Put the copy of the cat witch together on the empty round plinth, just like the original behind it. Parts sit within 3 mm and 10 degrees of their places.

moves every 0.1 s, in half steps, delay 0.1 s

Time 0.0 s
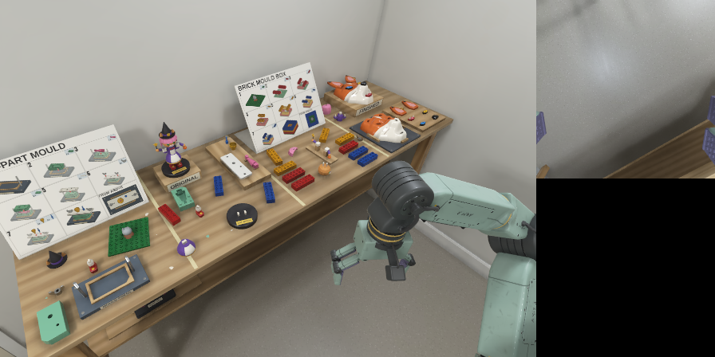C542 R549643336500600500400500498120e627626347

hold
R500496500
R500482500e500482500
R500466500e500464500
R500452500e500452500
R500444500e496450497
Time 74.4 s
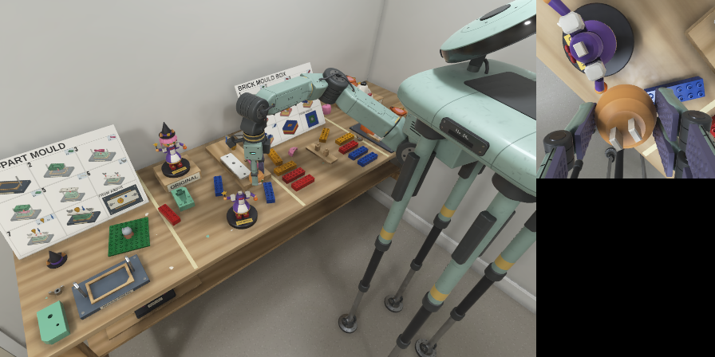C542 R486665439501600500514500599047e551619499

R452508469501512502500
R475510488
R493508499
R499506503
hold
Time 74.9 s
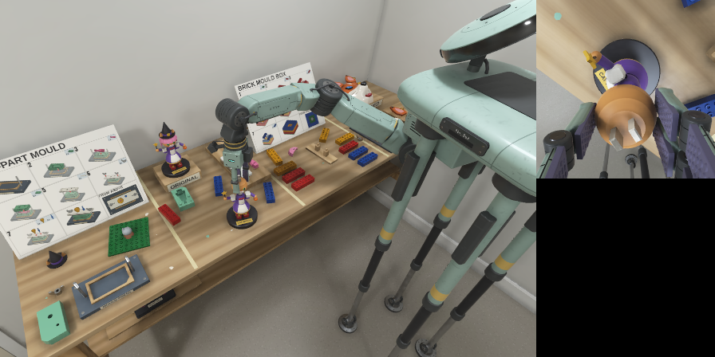C542 R475665431500600500524500597047e545621486

hold
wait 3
R498502501
R499506503500498500500
R499510503500496500500
R499510503
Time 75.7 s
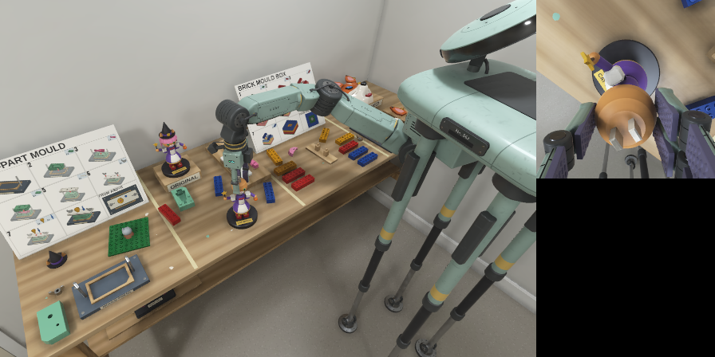C542 R475667432500600500524500597047e545621486

R498510501
R500508500
R500510500
R500510500
R500510500
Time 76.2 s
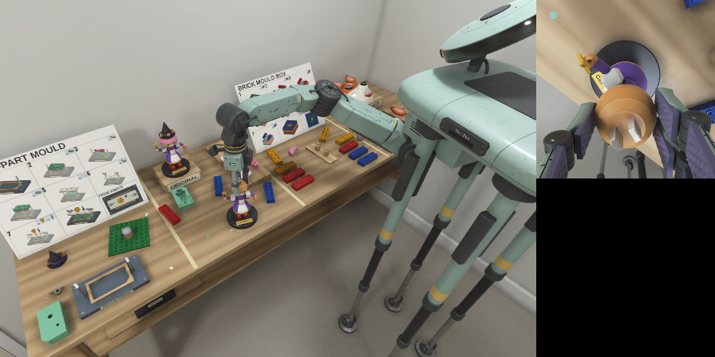C542 R475669432500600500523500597047e545622487

R500508500
R500508500
hold
hold
R500502500500500500529
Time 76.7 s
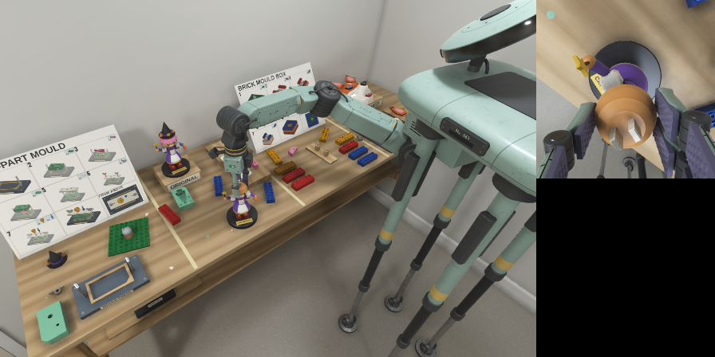C542 R475671432500600500523500597047e544623488

hold
hold
hold
hold
hold
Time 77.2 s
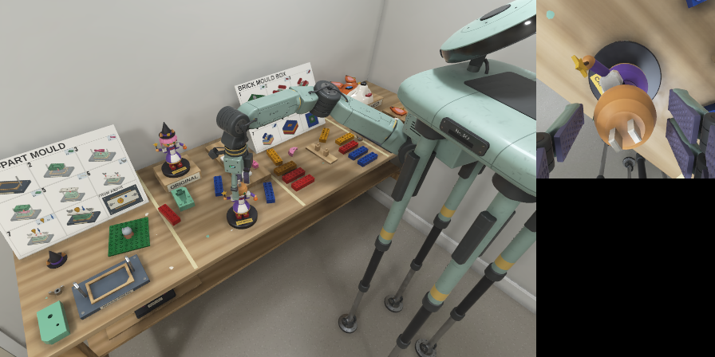C542 R475671432500600500523500597074e544623488

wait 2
R500498500
R500478500
R500454500
R506438506
R510436515
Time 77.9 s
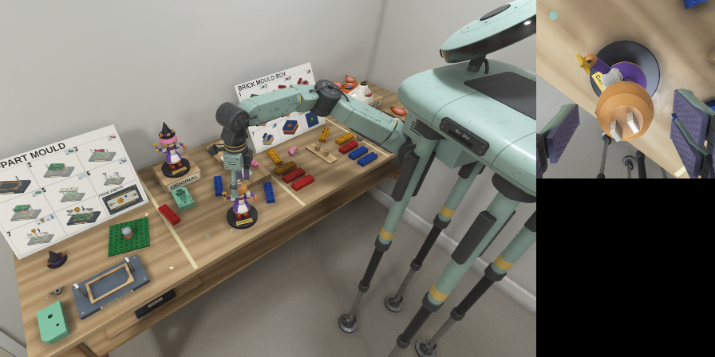C542 R475667432500600500523500597077e545621486

R524456544500502500500
R540478574500504500500
R553506598500506500500
R561524608500508500500
R562534610499508498500e562522614
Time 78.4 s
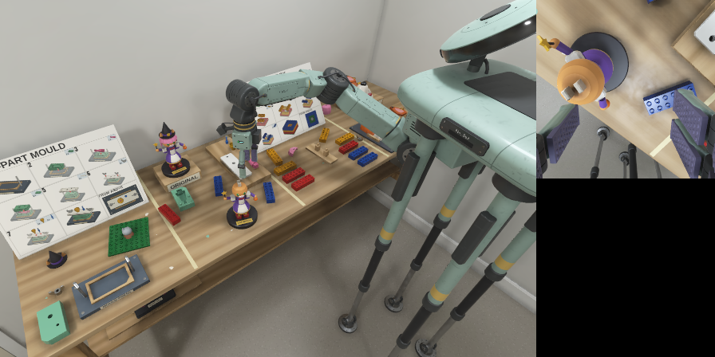C542 R482658446500600500525500597077e553616499

R564536613499508498500e562538610
R564536613499510498500e569534599
R564534613501510497500e579524587
R563534612502510499500
R565536615502510499500
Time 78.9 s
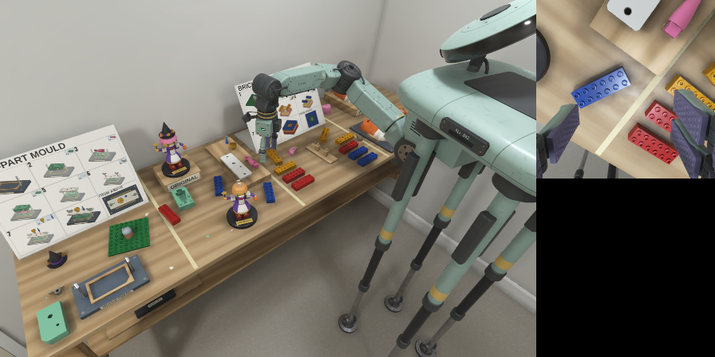C542 R499667474499600500533501595077e571622526

R565536615499510498500
R565534615499510498500
R563534612499508498500
R562534610502508499500
R557540606502508499500e589514529
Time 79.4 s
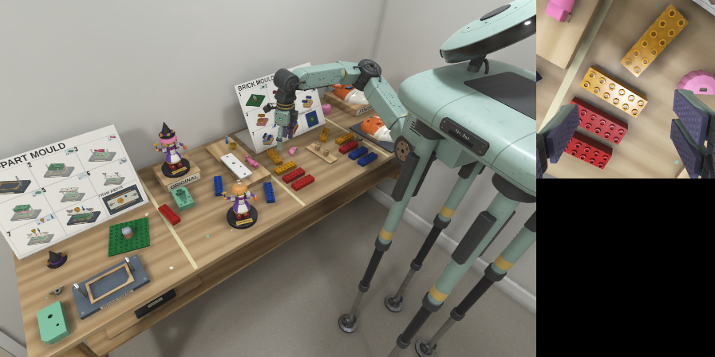C542 R515676504499600499541501591077e596628543

R553546594502506499500
R539550568
R519548535500502500500
R506534515
R502518504
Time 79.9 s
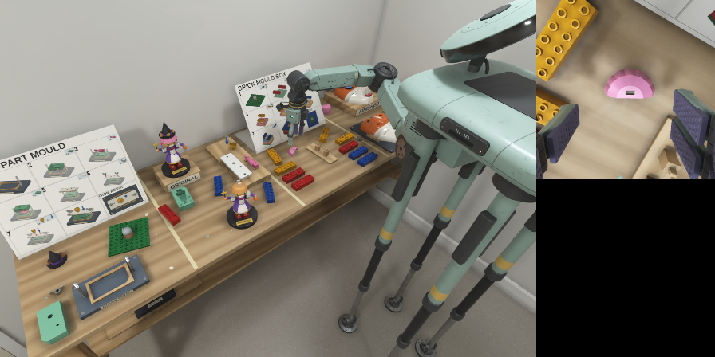C542 R526687525499600500545501589077e614633549

hold
hold
hold
R500516500
R498534501501502497500
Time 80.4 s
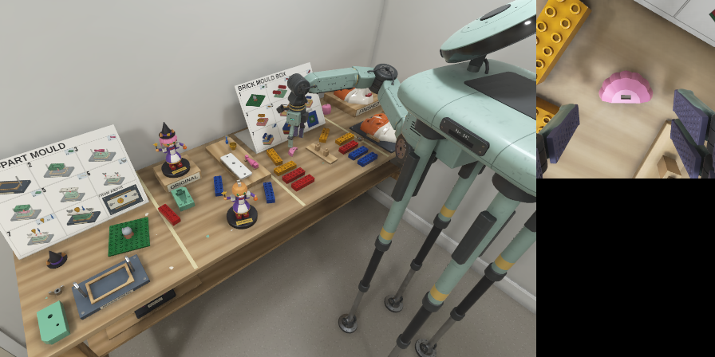C542 R527690525499600500545500589077e614634549

R498552501
R497558499
R502552499
R502538499
R500520500
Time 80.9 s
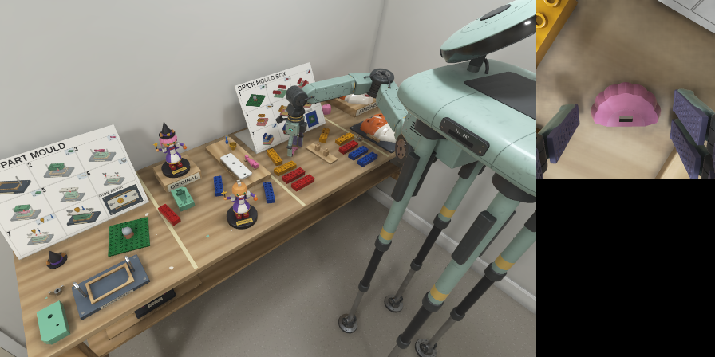C542 R527703525501600500546499589077e613639550

hold
hold
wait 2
R500500500500500500477
hold
hold
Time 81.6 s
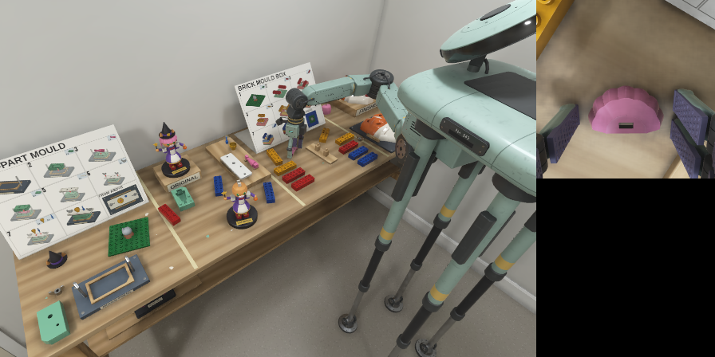C542 R527704525501600500546500589074e613641551

hold
hold
hold
hold
hold
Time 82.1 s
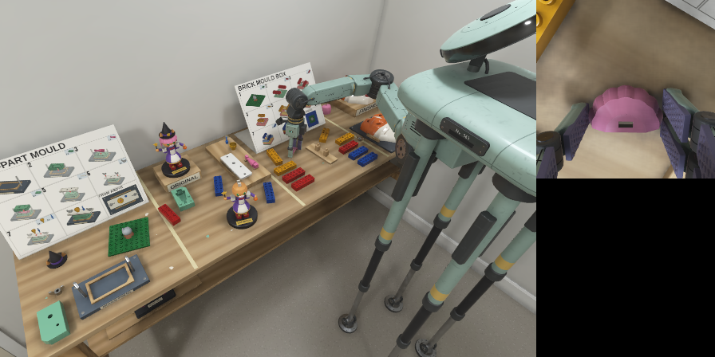C542 R526704525500600500546500589060e613641551

R500498500
R500476500
R499450498500498500500
R493426488500494500500
R485418472500486500500
R468420440500466500500
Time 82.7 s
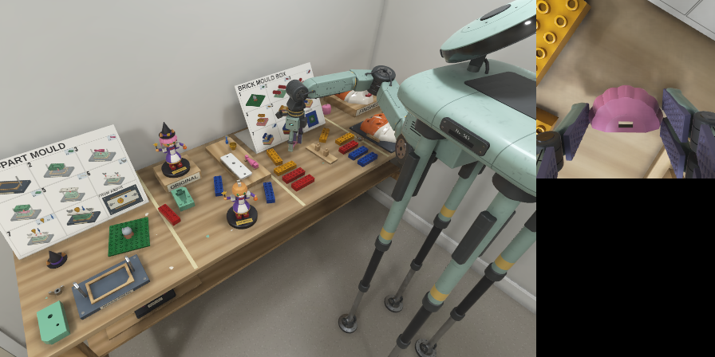C542 R526693524500600500543500590060e613636550

R452432412500446500500
R443448394500432500500
R437456388500422500500
R439460387500416500500
R439460387498412501500e396504452
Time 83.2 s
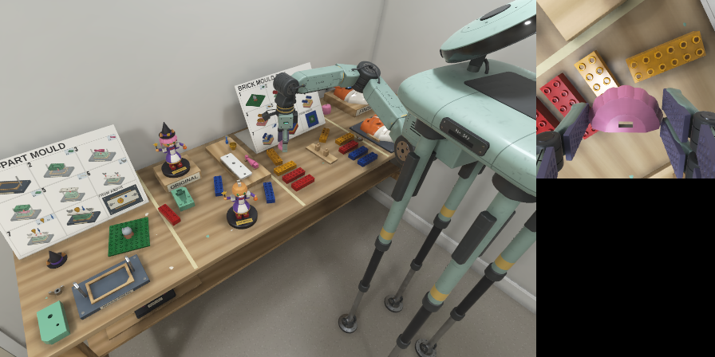C542 R513677499500600501489499599060e594629543

R438460386498408501500
R438462386500406500500
R439460387500408500500
R439460387498406501500
R438460386498408501500
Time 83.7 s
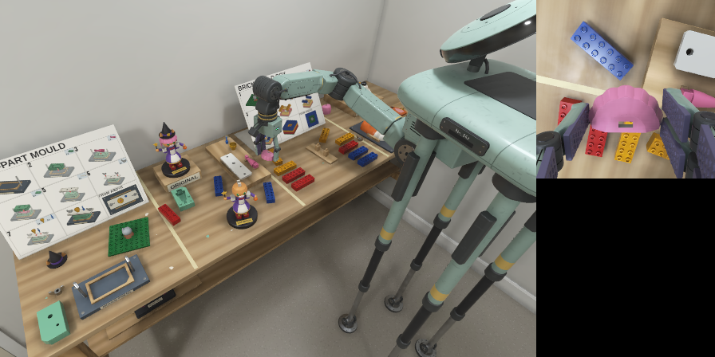C542 R497667470501600500419500559060e567628526

R439460387499412503500
R438460386501418502500
R441464391501426502500
R446476400499440503500
R453488414499452503500
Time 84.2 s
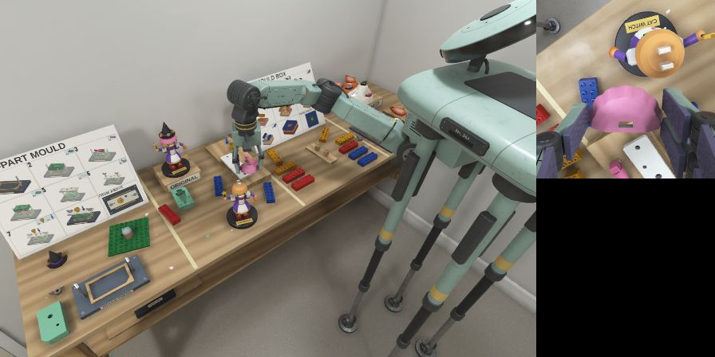C542 R481657440501600500401501488060e548626498

R469510446499472503500
R482526476499488503500
R493526495
R498512501500500500500
R500504500
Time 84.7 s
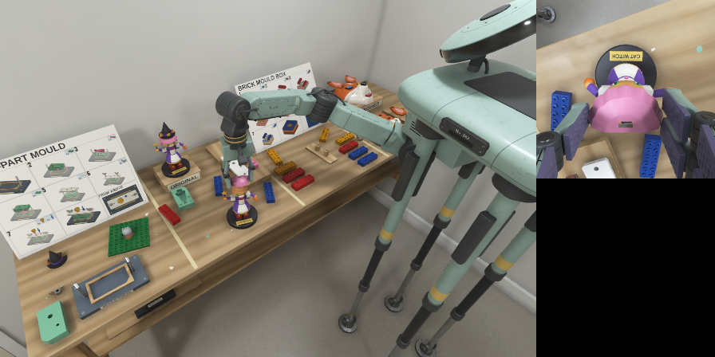C542 R475660430500600500404500471060e542627484

hold
hold
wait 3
R498502501
R498506501500498500500
R498510501500496500500
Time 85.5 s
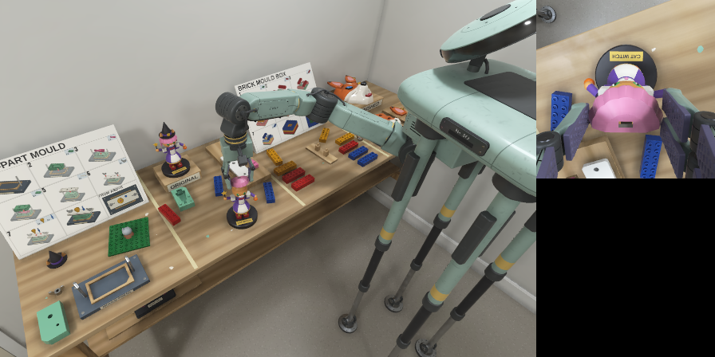C542 R475660430500600500404500471060e542627484

R498512501
R498512501
R500512500
R500512500
R500510500
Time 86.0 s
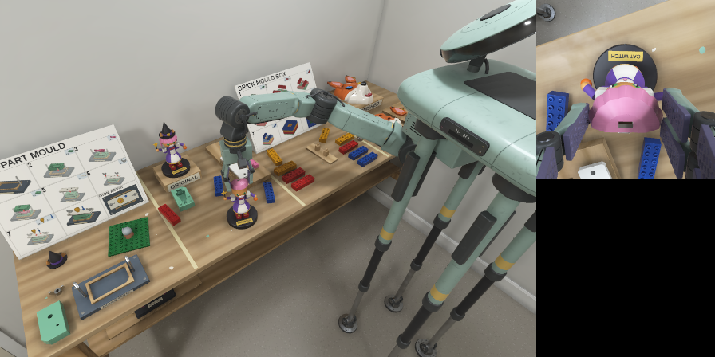C542 R475663430500600500405500469060e542629485

R500510500
R502510499
R500512500
R500512500
R500512500
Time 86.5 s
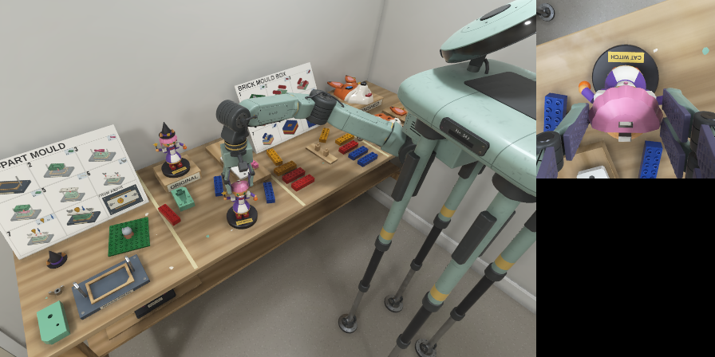C542 R475666430500600500405500469060e542630486

R500510500
R500508500
R500504500
hold
hold
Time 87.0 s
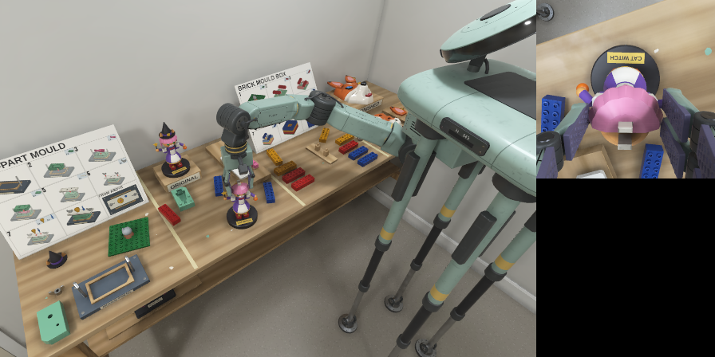C542 R475668430500600500405500469060e541631487

R500502500500500500510
R500502500500500500509
hold
hold
R500498500
hold
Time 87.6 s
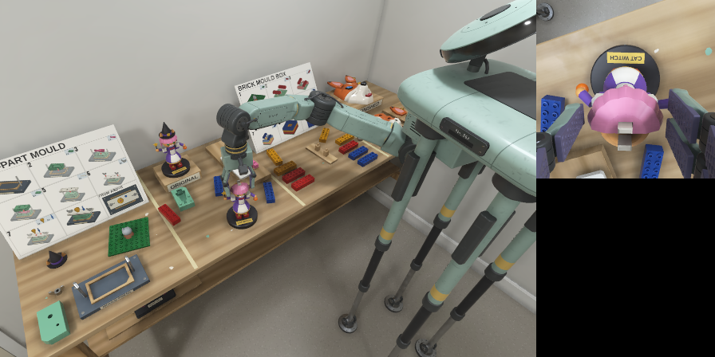C542 R475669430500600500405500469069e541631487

hold
hold
R500488500
R500466500
R504450507
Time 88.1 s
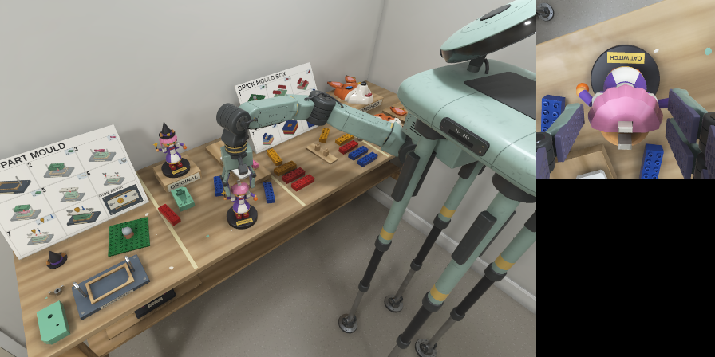C542 R475668430500600500405500469069e541631487

R514444522
R528452551
R544464581
R557474606
R561484613499498498500
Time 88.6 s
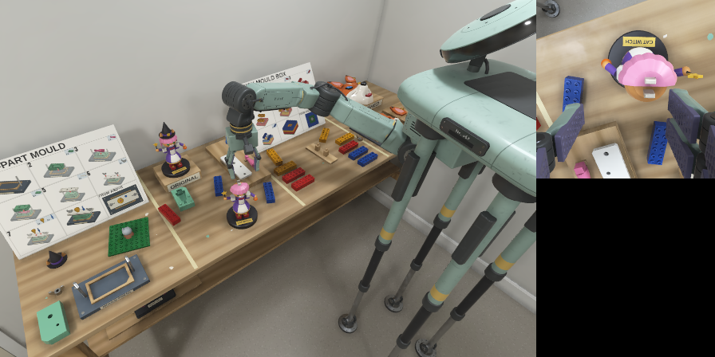C542 R480655440499600500405499469069e546625494

R565488615e572486604
R564490613501498497500e578482594
R566488617502498499500
R565488620
R565490620501498497500
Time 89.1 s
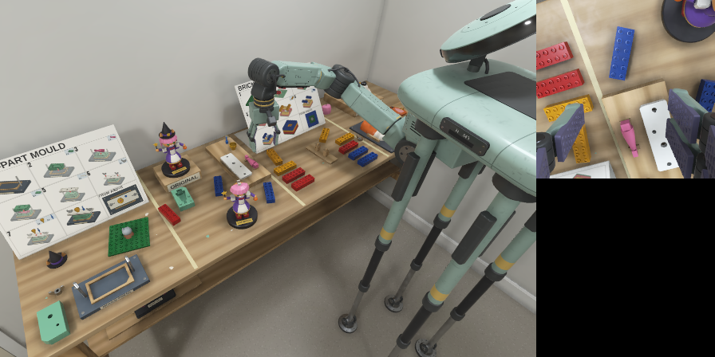C542 R497652469499600500405499468069e564622520

R564490618501496497500e596486564
R566488617e601484557
R566488617499498498500
R566490617499498498500e590506544
R562490614e594488531
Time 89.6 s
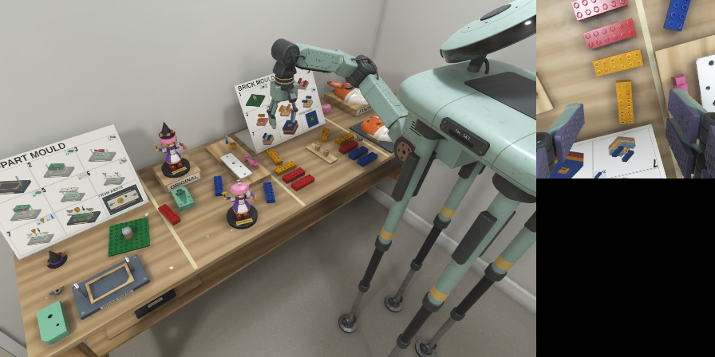C542 R513648499499600500406499465069e589621537

R565488615502498499500e593488525
R565486615502496499500e582500521
R564490613e578496514
R563490616e578486505
R564488613502498499500e568492504
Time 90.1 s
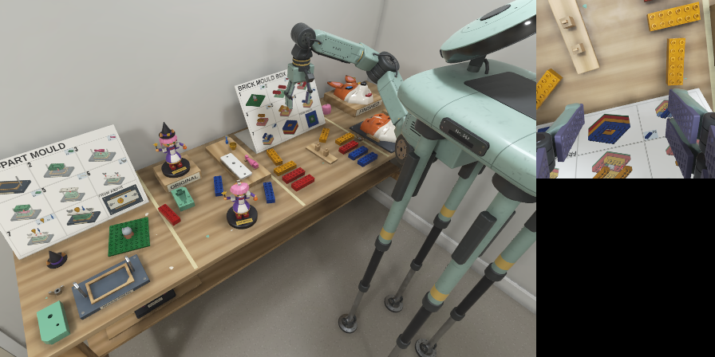C542 R528646526500600500407500463069e612620544

R564488613e555504504
R562488614500498500500e548504504
R562488614500498500500e546486493
R565488615502498499500e538482491
R565488615502498499500e527492495
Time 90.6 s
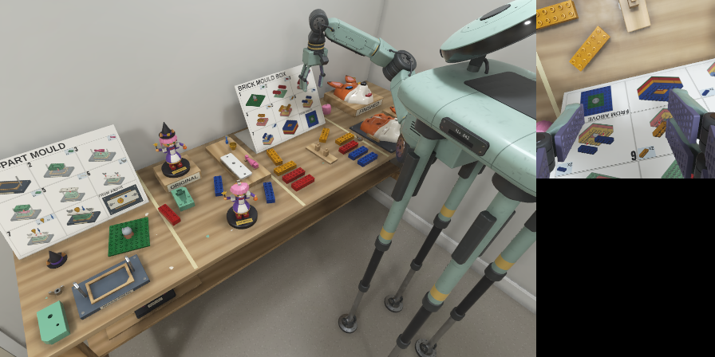C542 R546642559500600499408499461069e627619545

R562490614502498499500
R562490614502498499500
R562490614502498499500
R563490616502498499500
R558504607
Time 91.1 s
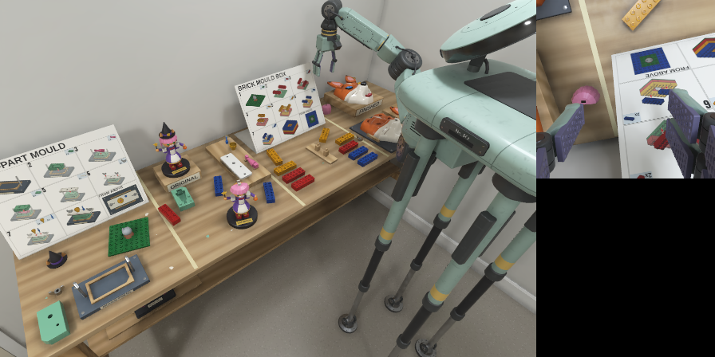C542 R563639589500600499409499459069e630618544

R549524594
R537554573
R520586546504498498500
R511612524
R502624508
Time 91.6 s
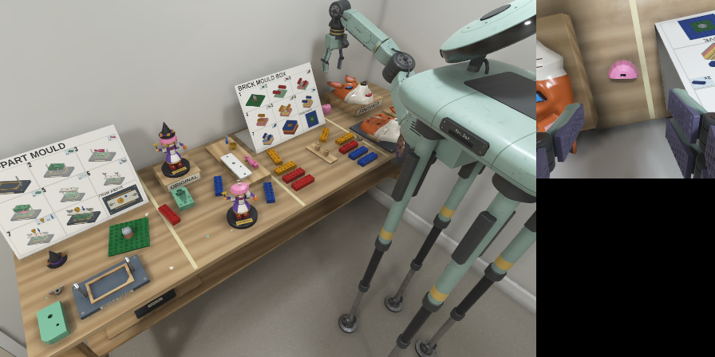C542 R575649611500600499409500458069e627623546

R501628502
R497620499
R500608500
R500580500
R500550500
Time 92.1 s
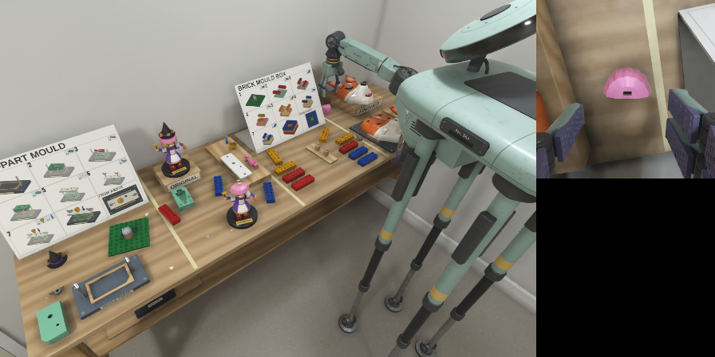C542 R575680612501600500409501458069e638639550

R499524498
R500508500
R500500500
hold
hold
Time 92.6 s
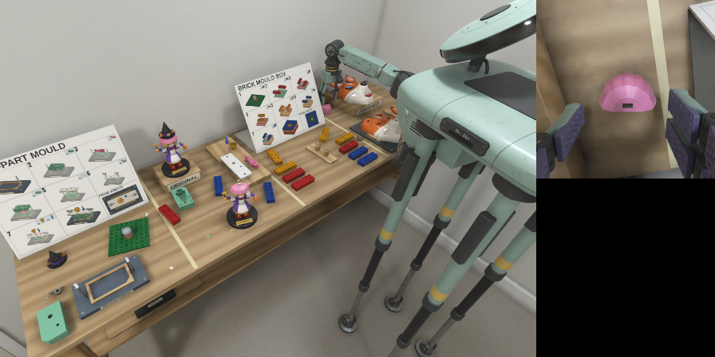C542 R575687612501600500409501458069e639643550

hold
hold
hold
hold
hold
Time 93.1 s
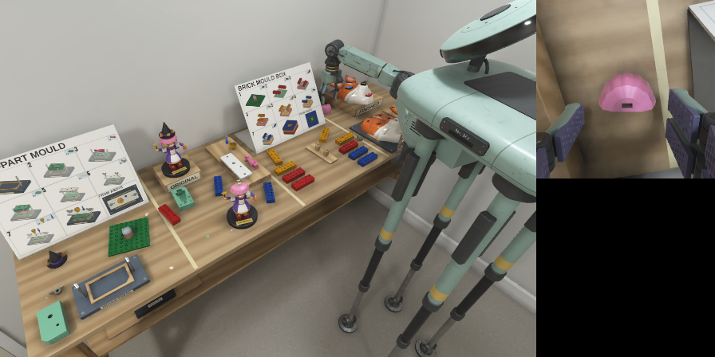C542 R575687612501600500409501458069e639643550

hold
hold
hold
hold
hold
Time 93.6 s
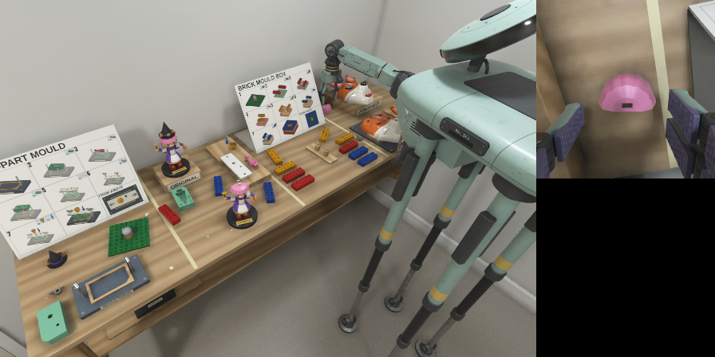C542 R575687612501600500409501458069e639643550

hold
hold
R498518501498500501508
R498538501499498503500
R497556499
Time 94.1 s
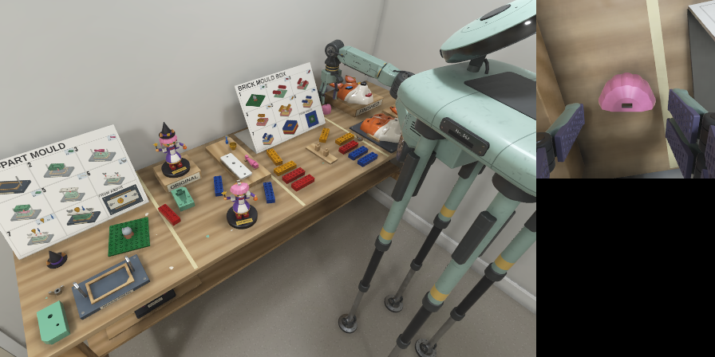C542 R575688612500600500409500458069e639643551

R499562498
R500556500
R500540500
R500520500
hold
